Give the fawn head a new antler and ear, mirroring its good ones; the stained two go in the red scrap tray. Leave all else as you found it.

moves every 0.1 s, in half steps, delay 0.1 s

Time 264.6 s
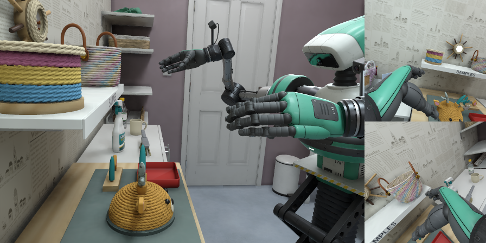C512 R488498511431545443436498576096t515488623i521606624m504606625r487607622l472604602e563530581 L533522374438549561578542546096t515512623i521394624m504394625r487393622l472396602e631576376

hold
R502492500e492508492 L502492500e506492496
R504476502500500502500e479514479 L502474500e514472491
R504456502e471512465 L504454500500500502500e521450487
R504444502e466506455 L504444502e523438487
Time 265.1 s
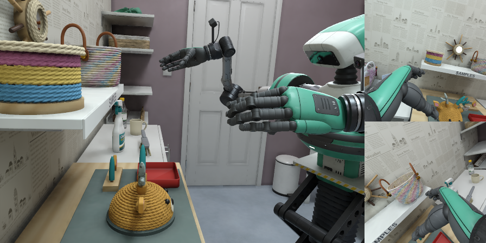C512 R488494511431545443436497576096t515488623i521606624m504606625r487607622l472604602e559532577 L533517374438549561578542546096t515512623i521394624m504394625r487393622l472396602e632570374

R502442500e466500447 L502446502e520436489
R498450498e472500447 L500454500e518440493
R496462498e480504447 L498464498e518446497
R496478498e486516447 L496480498500500498500e520458499
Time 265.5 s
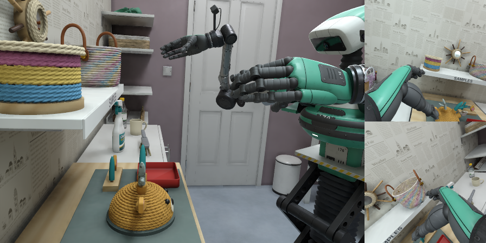C512 R489483511431545443435498576096t515488623i521606624m504606625r487607622l472604602e553532567 L534507374438548561578543546096t515512623i521394624m504394625r487393622l472396602e636558373

R496494500e490522456 L496496498e516478499
Re493518474
hold
hold
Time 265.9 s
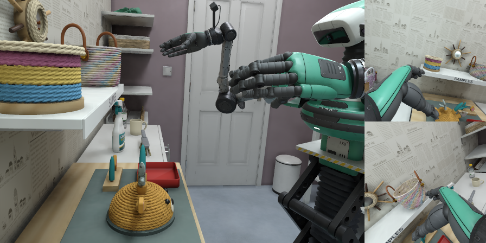C512 R488483511431545443435498576096t515488623i521606624m504606625r487607622l472604602e552535561 L533507374438549561579542546096t515512623i521394624m504394625r487393622l472396602e638555372

hold
R502498500 B502500497
B507501489
B515502476
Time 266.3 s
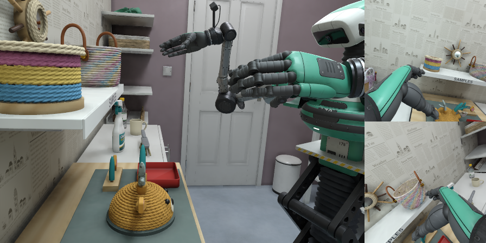C512 R488483512430545444436498577096t515488623i521606624m504606625r487607622l472604602e552535561 L532506375439549562579542545096t515512623i521394624m504394625r487393622l472396602e636555372

B524503462
B531504451
B536504444
B538504440
